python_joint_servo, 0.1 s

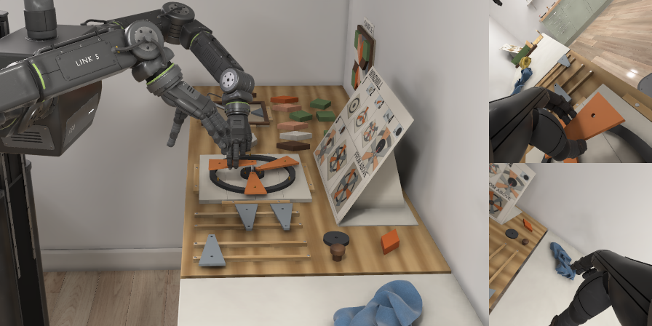R joints 150 71 -126 125 87 -74 52, 451 -278 321, 0 0 -100, 100 0 0, 81, tips 13 -10 103, 18 89 104, 3 90 105, -11 90 102, -24 88 86. L joints 99 65 -119 113 113 -40 -49, 435 198 78, 1 0 -100, -18 98 0, 30, tips 13 -17 104, 20 -60 105, 5 -58 105, -9 -35 47, -18 -35 43. Torso joints 691. Base. Camera 693 -1381 787, -13 90 -41, 99 15 1
right.servo_j([2.615, 1.243, -2.207, 2.183, 1.526, -1.285, 0.907])
right.gripper.move(0.081)
right.move_thumb(0.013, -0.010, 0.103)
right.move_index(0.018, 0.089, 0.104)
right.move_middle(0.003, 0.090, 0.105)
right.move_ring(-0.011, 0.090, 0.102)
right.move_little(-0.024, 0.088, 0.086)
left.servo_j([1.722, 1.134, -2.070, 1.975, 1.979, -0.703, -0.853])
left.gripper.move(0.030)
left.move_thumb(0.013, -0.017, 0.104)
left.move_index(0.020, -0.060, 0.105)
left.move_middle(0.005, -0.058, 0.105)
left.move_ring(-0.009, -0.035, 0.047)
left.move_little(-0.018, -0.035, 0.043)
torso.move(0.691)
base.move(0.000, 0.000, 0.000)

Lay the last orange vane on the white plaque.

right.servo_j([2.611, 1.245, -2.211, 2.187, 1.519, -1.281, 0.910])
left.servo_j([1.647, 1.213, -1.996, 1.838, 2.178, -1.004, -1.395])
left.gripper.move(0.015)
left.move_thumb(0.014, -0.032, 0.101)
left.move_index(0.019, -0.052, 0.104)
left.move_middle(0.005, -0.053, 0.103)
left.move_ring(-0.009, -0.036, 0.046)
left.move_little(-0.018, -0.035, 0.042)
torso.move(0.693)
